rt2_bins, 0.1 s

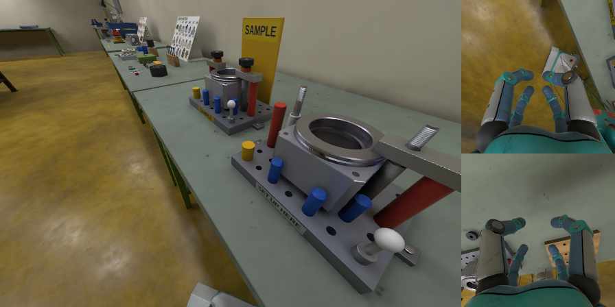R 319 -361 952, 0 0 -100, -99 16 1, 56, tips 0 -35 123, 35 0 123, 0 35 123, -35 0 123. L 313 444 1110, 0 0 -100, 88 -47 0, 24, tips 0 19 123, 19 0 123, 0 -19 123, -19 0 124. Base. Camera 156 26 1033, 71 23 -66, 31 -95 0

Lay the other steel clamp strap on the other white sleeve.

0 126 110 124 127 128 123 141 128 128 128 128 128 128 128 128 128 128 128 128 128 128 128 128 128 128 205 128 128 128 128 128 128 128 128 128 128 128 128 128 128 128
